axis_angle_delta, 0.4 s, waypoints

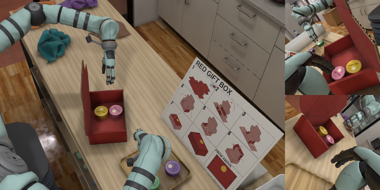R 483 -234 954, 3 11 -99, 23 97 11, 72, tips 13 -3 104, 18 82 105, 3 82 105. L 525 130 974, -26 -5 -96, 13 99 -9, 62, tips 12 -2 104, 18 -76 105, 4 -76 105. Base. Camera 180 -770 1897, 34 59 -74, 87 -50 0

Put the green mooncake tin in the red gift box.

right position: -0.8 -9.5 -2.1; rotation: -0.18 0.17 -0.97 1.5; gripper: 7.2; thumb: 0.0 0.0 0.0; middle: 0.0 0.0 0.0
left position: 0.0 -0.1 0.0; thumb: 0.0 -0.1 0.0; index: 0.0 0.0 0.0; middle: 0.0 0.0 0.0
base: 0.0 0.0 0.0
